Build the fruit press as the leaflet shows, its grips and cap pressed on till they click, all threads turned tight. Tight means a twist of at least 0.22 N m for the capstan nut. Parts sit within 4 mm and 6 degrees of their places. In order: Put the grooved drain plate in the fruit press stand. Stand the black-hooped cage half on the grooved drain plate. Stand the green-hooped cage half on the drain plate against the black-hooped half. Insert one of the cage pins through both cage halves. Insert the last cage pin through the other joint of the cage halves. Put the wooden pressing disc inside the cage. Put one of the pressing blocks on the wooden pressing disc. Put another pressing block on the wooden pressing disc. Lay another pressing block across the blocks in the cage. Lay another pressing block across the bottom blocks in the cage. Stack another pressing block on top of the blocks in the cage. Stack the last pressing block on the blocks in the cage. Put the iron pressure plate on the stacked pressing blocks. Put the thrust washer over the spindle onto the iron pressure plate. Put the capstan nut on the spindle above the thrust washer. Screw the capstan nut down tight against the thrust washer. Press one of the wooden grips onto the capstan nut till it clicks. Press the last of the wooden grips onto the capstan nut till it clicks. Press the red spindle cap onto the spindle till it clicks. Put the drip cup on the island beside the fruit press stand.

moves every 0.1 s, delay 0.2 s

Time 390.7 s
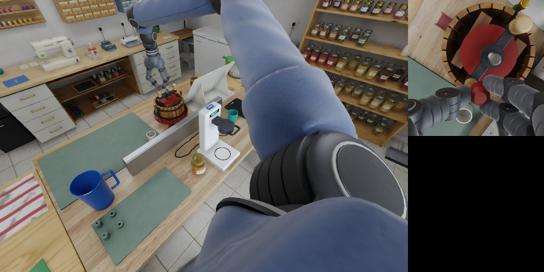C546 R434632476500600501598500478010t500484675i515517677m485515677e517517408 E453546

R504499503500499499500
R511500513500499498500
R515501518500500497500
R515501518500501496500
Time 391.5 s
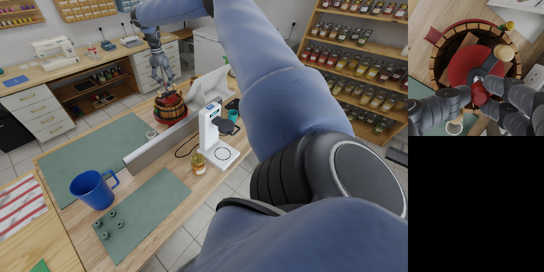C546 R441633485505600501598495479010t500484675i515517677m485515677e513519407 E453546

R500508497
R500510498
R500512498
R500514498
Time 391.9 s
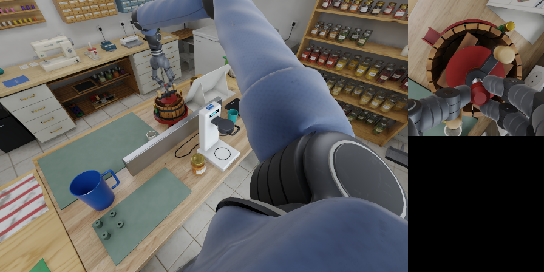C546 R441637485505600501598495479010t500484675i515517677m485515677e512521408 E453546

R500512498
Rt500532482i500473488m500475489
hold
hold
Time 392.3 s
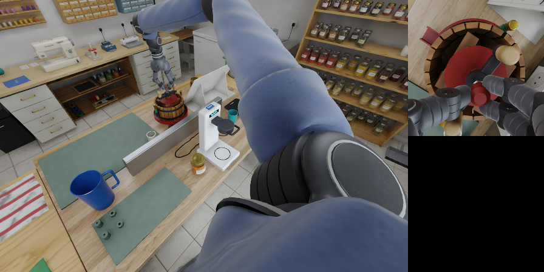C546 R441639486505600501598495479009t500485674i515517677m485515676e511523409 E453546

R501506498
R501501498
R501498498
R501496498
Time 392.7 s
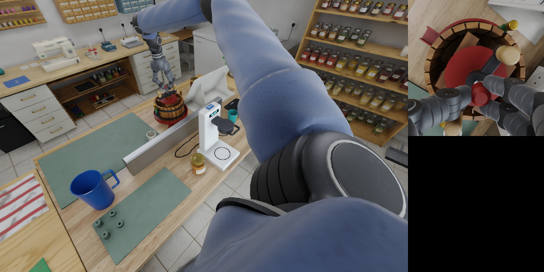C546 R441639486505600501598495479009t500485674i515518677m485515676e511523409 E453546

R501495498
hold
hold
Rt500516493i500485495m500487495
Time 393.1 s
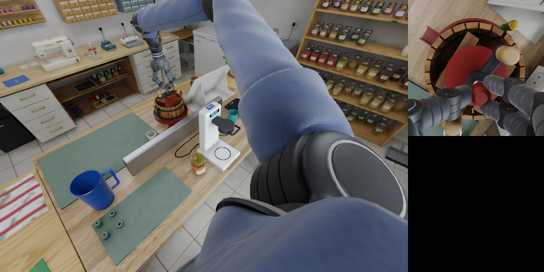C546 R441638485505600501598495479009t500485674i515518677m485516677e512522408 E453546

Rt500501500i500499500m500499500
Rt500499500i500501500m500501500
Rt500498499i500502499m500502499
Rt500497499i500503499m500503499
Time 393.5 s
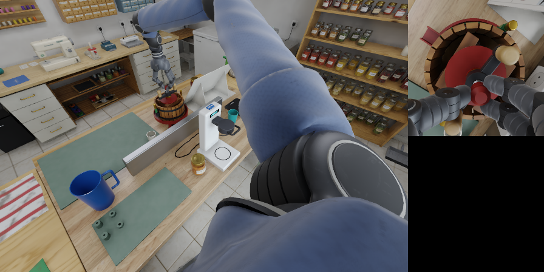C546 R441638485505600501598495479013t500483675i515519678m485517677e513522408 E453546

Rt500492500i500508499m500509500
Rt500489501i500508500m500510501
Rt500492502m500509501
Ri500502501m500504501
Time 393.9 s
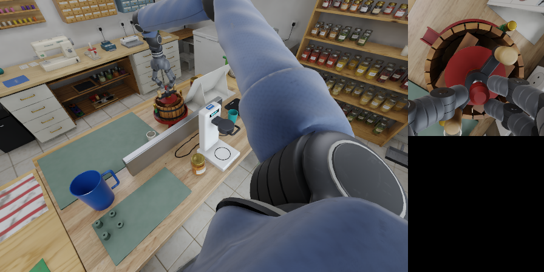C546 R441638485505600501598495479028t500475675i515526677m485525677e513522408 E453546

Rm500501500
hold
Rm500499500
Rt500499500
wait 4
R501498497
hold
hold
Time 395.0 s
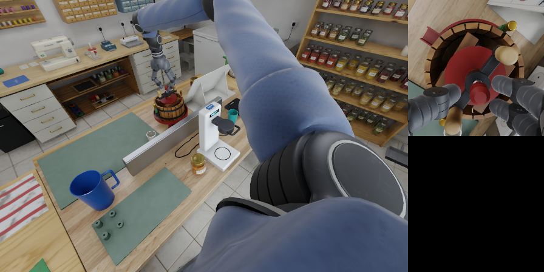C546 R441638485505600501598495479035t500470676i515528678m485528678e513522408 E453546

hold
R500484498t500492500i500509500m500509500
R499471496t500484500i500517500m500517500
R496462489
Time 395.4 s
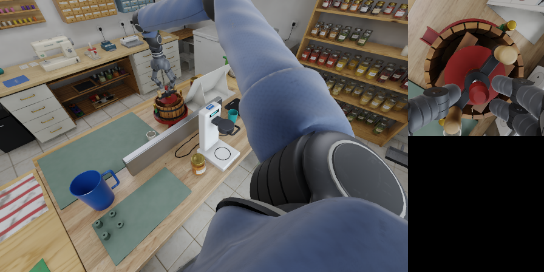C546 R441636485505600501598495479038t500469676i515529678m485529678e513521408 E453546

R492465479e497483495
R486489465500499501500e500492499
R480516454
R478531449499499501500
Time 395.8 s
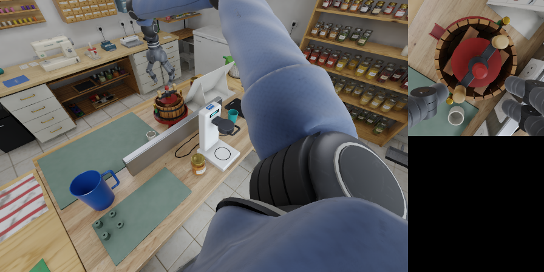C546 R437625477504600501598496480067t500455676i515544678m485544678e516513406 E453546

R476533450499498502500
R477534449499498502500
R477534448499499502500
R479537451499499502500e492521504
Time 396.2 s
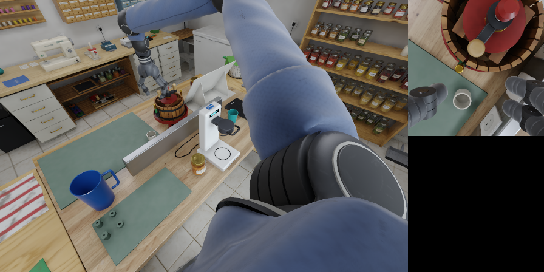C546 R427641454503600501598497482068t500454676i515545678m485544678e519518408 E453546

R481542457499499503500e490523504
R485550466499499502500e487528504
R489556475e485534504
R494556484e486534503
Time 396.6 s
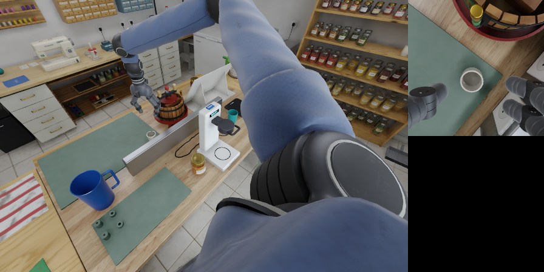C546 R420657439501600501599499483068t500454676i515545678m485544678e515526410 E453546

R497549492e491534503
R499539496e495532503
R501526498e499532503
R501511498
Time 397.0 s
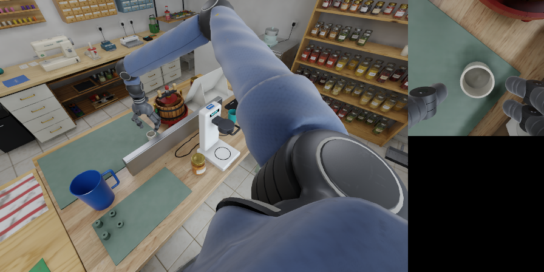C546 R418679435501600500599499483068t500454676i515545678m485544678e510539410 E453546

R501503498500500501500
hold
hold
hold
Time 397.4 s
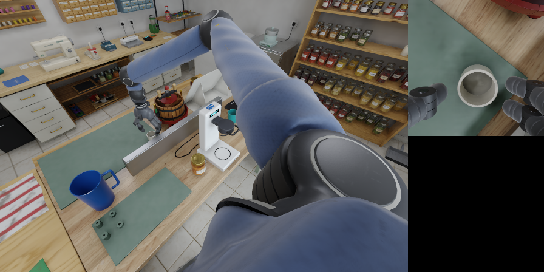C546 R418682435500600500599500483068t500454676i515545678m485544678e511544411 E453546

hold
R500499499
hold
R500498499
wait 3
R500508497
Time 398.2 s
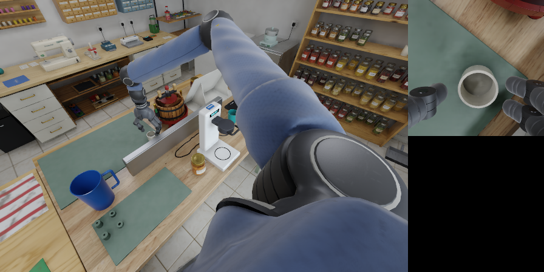C546 R418682435500600500599500483068t500454676i515545678m485544678e511544411 E453546

R501518495
R501521496
R500515498
R500508498
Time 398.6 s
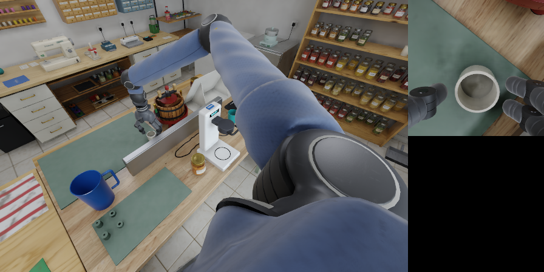C546 R418689435500600500599500483068t500454676i515545678m485544678e510548411 E453546

hold
hold
hold
hold
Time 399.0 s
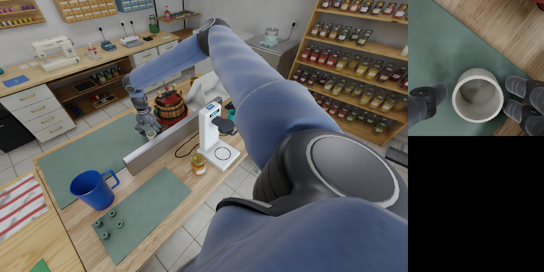C546 R418691434500600500599500483068t500454676i515545678m485544678e510549411 E453546

hold
Rt500505500i500495500m500495500
hold
Rt500505500i500495500m500495500
Rt500505500i500495500m500495500
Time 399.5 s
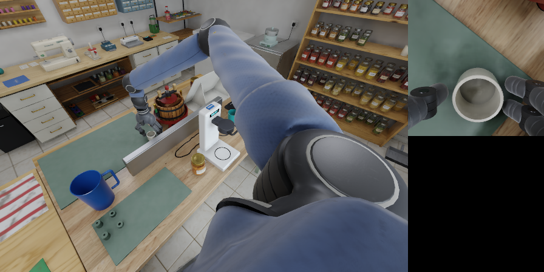C546 R418691434500600500599500483061t500458676i515542678m485541678e509549411 E453546

Rt500505500i500495500m500495500
Rt500505500i500495500m500495500
Rt500505500i500494500m500495500
Rt500499500i500499500m500495500
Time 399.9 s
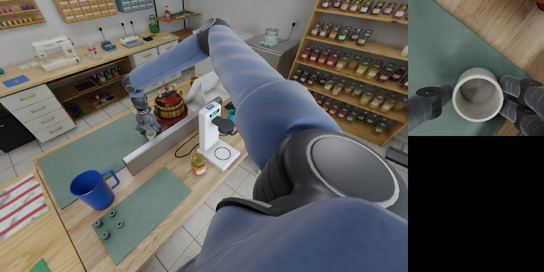C546 R418691434500600500599500483051t500463676i515536678m485536678e509549411 E453546

Rt500502500i500498499m500499500
Rt500506499i500496499m500497500
Rt500511498i500493499m500495499
Rt500511497i500492498m500494498
Rt500511497i500491498m500492498
Ri500490498
hold
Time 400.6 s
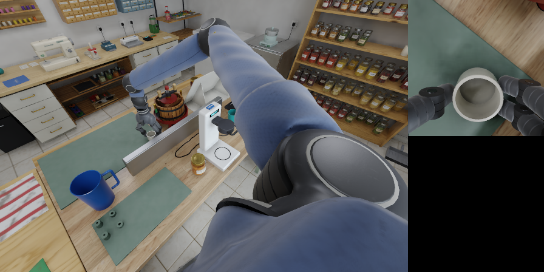C546 R418691434500600500599500483047t500465676i515535678m485534678e510549411 E453546

hold
R500491498
R500485498
R500487499
R501494499
hold
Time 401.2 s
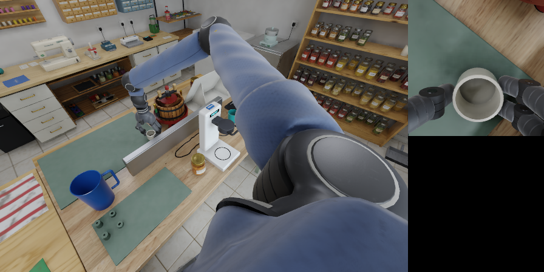C546 R418688434500600500599500483047t500465676i515535678m485534678e511547411 E453546

hold
hold
B499497506
B497492517
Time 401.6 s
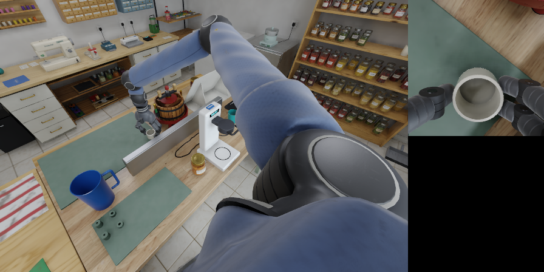C546 R418688434500600500599500483047t500465676i515535678m485534678e511547411 E453546

B495485530
B494479542
B493474552
B491471561
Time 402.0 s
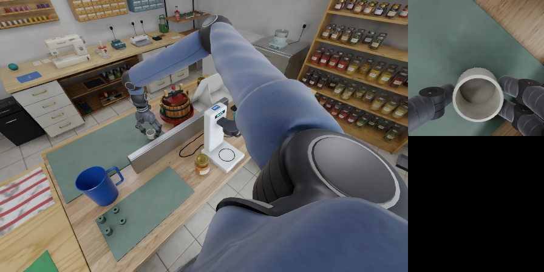C546 R419687435500600500599500483047t500465676i515535678m485534678e511547412 E453546

B490467569
B490464575
B490462578
B490462578
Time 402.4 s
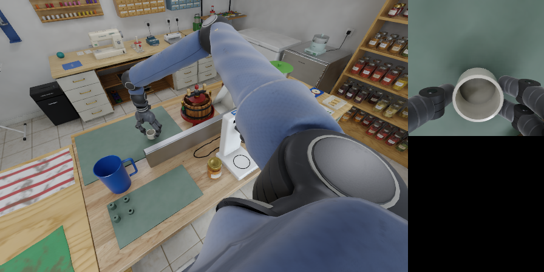C546 R418687435500600500599500483047t500465676i515535678m485534678e511547412 E453546

B490462579
R501498499501500500500 B491464574
B491466569
B491470562
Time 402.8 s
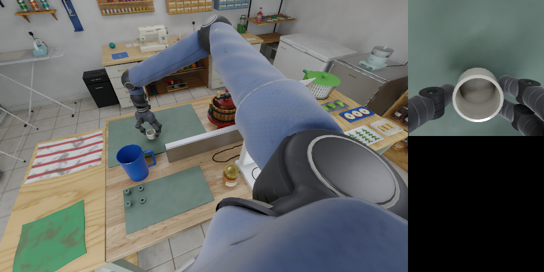C546 R418688435500600500599500483047t500465676i515535678m485534678e510547411 E453546

B492475553
B494480542
B496486529
B498492516
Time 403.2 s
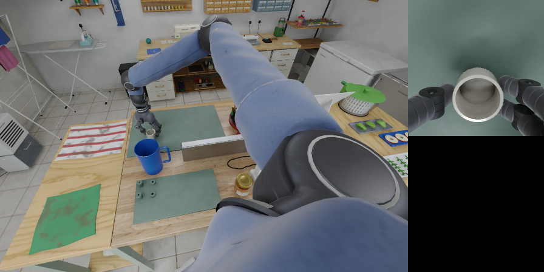C546 R418687434500600501599500483047t500465676i515535678m485534678e510547411 E453546

R500498498
hold
hold
R513496504500499500500
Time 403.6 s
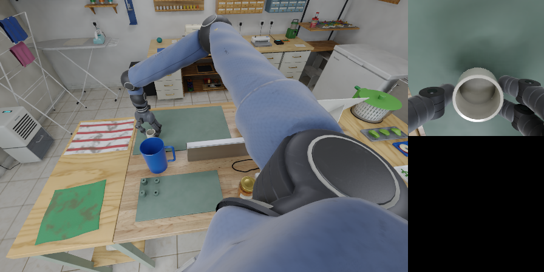C546 R418687434500600501599500483047t500465676i515535678m485534678e511547411 E453546

R528494511
R544491519500498500500
R552489522500497500500
R558489525500497500500
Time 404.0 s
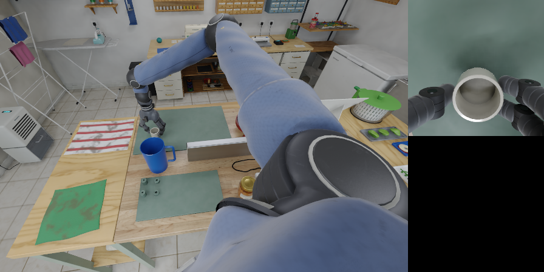C546 R432685440500600501599500486047t500465676i515535678m485534678e521546413 E453546

R559489525500497500500e551504501
R560488526500497500500e551506500
R560488525500496499500
R560487527500496499500
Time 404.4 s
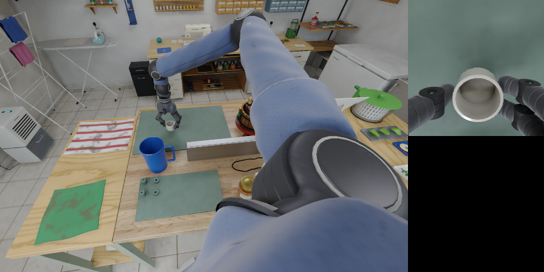C546 R453681450499600500599501490047t500465676i515535678m485534678e543544413 E453546

R559490525500497499500
R560488526500497499500e543507493
R561488526500497499500e541509492
R561489526500497499500e538505491
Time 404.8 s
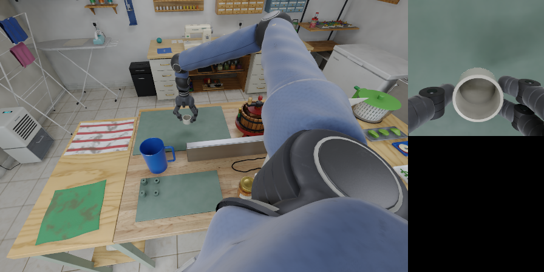C546 R478678462500600500600500495047t500465676i515535678m485534678e563545411 E453546

R559488526500497500500e533500491
R560488526500497499500
R559487525500496499500
R559489525500496499500
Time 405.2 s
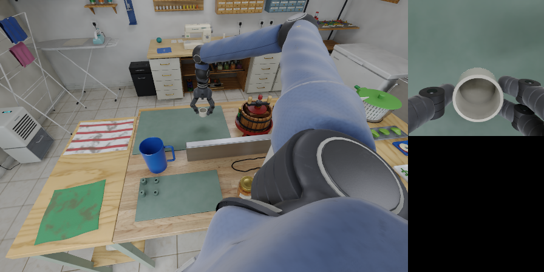C546 R504673474499600500600501500047t500465676i515535678m485534678e580546406 E453546

R560488526501497499500
R560488526501497499500
R559488525500497499500e509500496
R560488526500497499500e507500497
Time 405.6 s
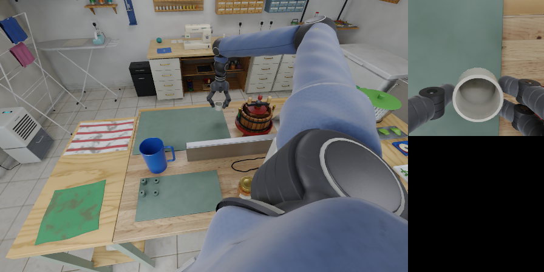C546 R529669485499600500600501505047t500465676i515535678m485534678e591547402 E453546

R558488525501497499500e502501499
R555492523501497499500e498502501
R550496521501497499500e493502503
R543506519500497499500
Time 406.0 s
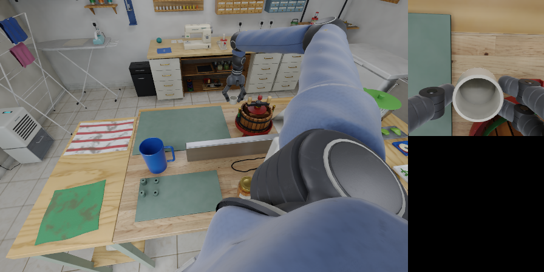C546 R554666496499600500600501510047t500465676i515535678m485534678e595547400 E453546

R537517516
R526527511501499499500
R518534506
R509536501501499500500
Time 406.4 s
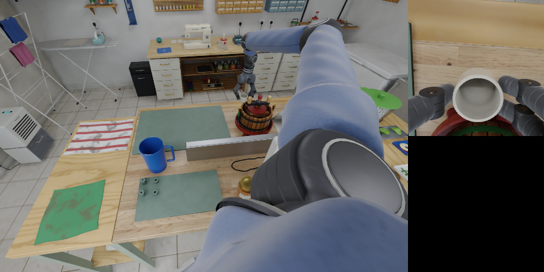C546 R570672504500600499599501513047t500465676i515535678m485534678e591549401 E453546

R503535499
R500531498
R499524497
R499512497
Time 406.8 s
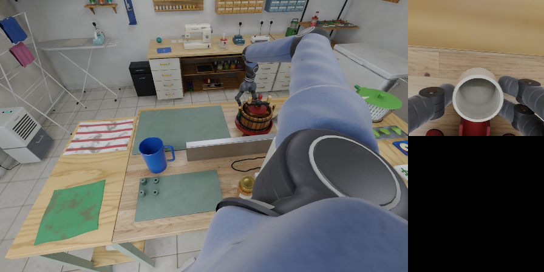C546 R572688505500600499599500514047t500465676i515535678m485534678e586555403 E453546

R500502497
hold
hold
R501499487501500500500
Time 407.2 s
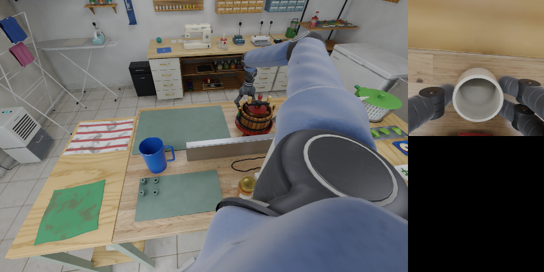C546 R572691505500600500599500514047t500465676i515535678m485534678e586557403 E453546

R502500477502500500500
R504500476
R502500483
R500500491
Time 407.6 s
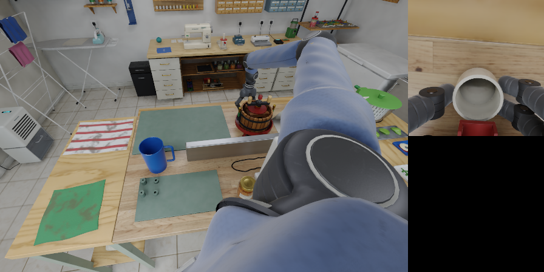C546 R573692498500600502599500514047t500465676i515535678m485534678e596556399 E453546

hold
hold
hold
hold
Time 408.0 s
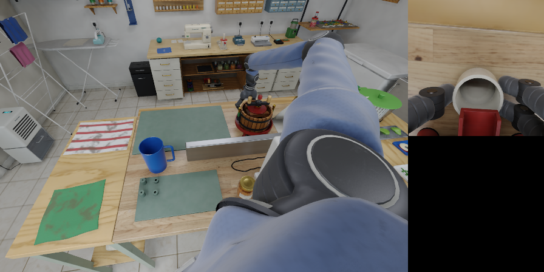C546 R573693497500600502599500514047t500465676i515535678m485534678e597556399 E453546

R500498497
R499498497
R498498497
R499498497
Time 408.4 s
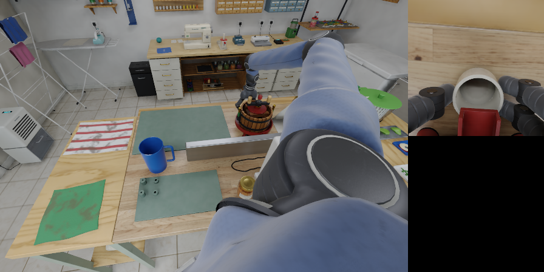C546 R573693496500600502599500514047t500465676i515535678m485534678e597556399 E453546

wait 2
Rt500508498i500492498
Rt500503499i500497499m500497499
Rt500499500i500501500m500501500
Rt500498500i500502500m500502500
Rt500497500i500503500m500503500
Rt500496500i500504500m500504500
Rt500491500i500509500m500509500
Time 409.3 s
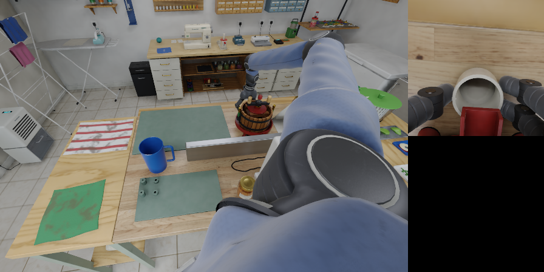C546 R573693496500600502599500514052t500462676i515537678m485536678e598556399 E453546

Ri500507500m500508500
Rt500494500
Rm500503500
hold
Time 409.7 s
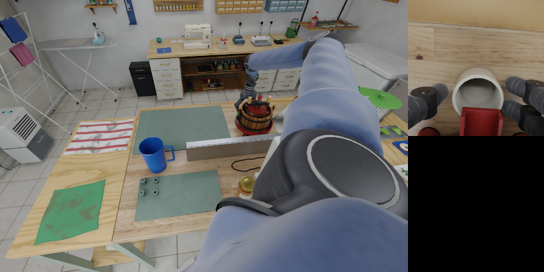C546 R573693496500600502599500514068t500454676i515545678m485544678e598556399 E453546

hold
R500497498
R500488499
R500475500
R500464502
R499456506
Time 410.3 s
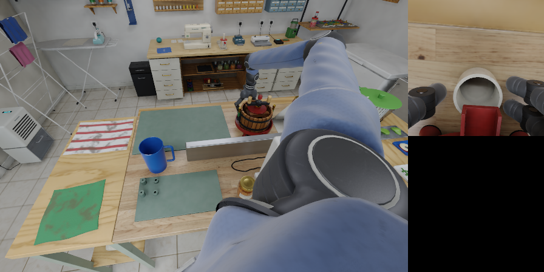C546 R573689496500600502599500514069t500453676i515545678m485545678e599554398 E453546

R499451510
R499449512
R498452512
R498453512
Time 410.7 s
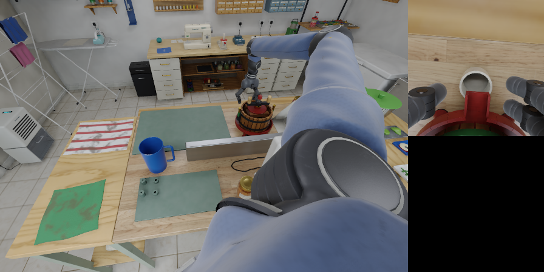C546 R572670501499600502599501514070t500453676i515545678m485545678e600550397 E453546

R498462509
R499471506500500499500
R500483502
R500493499
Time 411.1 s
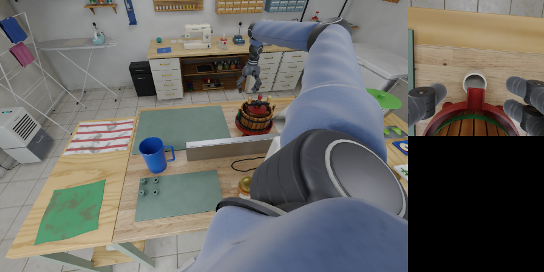C546 R572654506499600502599501514070t500453676i515545678m485545678e597545399 E453546

hold
hold
R501511491500499500500
R502524484499497500500
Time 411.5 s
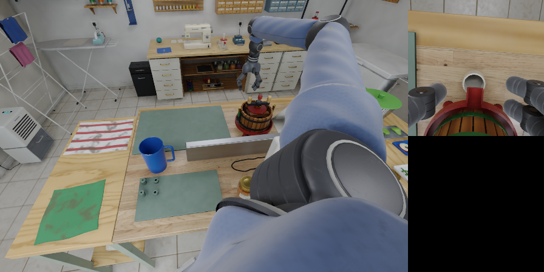C546 R572653506500600502599500514070t500453676i515545678m485545678e596545399 E453546

R505538478499496500500
R505544476499495500500
R505548475500495500500
R504547478500495500500
